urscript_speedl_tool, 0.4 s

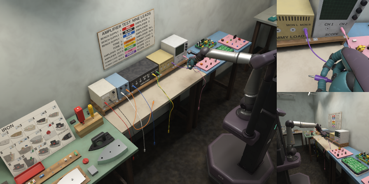R 326 1174 1623, -34 93 -13, -9 10 99, 1, tips 18 35 107, 19 55 109, 7 46 62, -10 43 56, -22 42 51. Base. Camera 2113, -4 65 76, 100 6 0

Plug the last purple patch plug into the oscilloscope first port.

speedl(in_tool([-0.003, 0.098, 0.016, -0.27, 0.11, 0.67]), a=5)
rq_move(255)
set_thumb([0.000, 0.000, 0.000])
set_index([0.000, 0.000, 0.000])
set_middle([0.000, 0.000, 0.000])
set_ring([0.000, 0.000, 0.000])
set_little([0.000, 0.000, 0.000])
set_base([0.000, 0.000, 0.000])
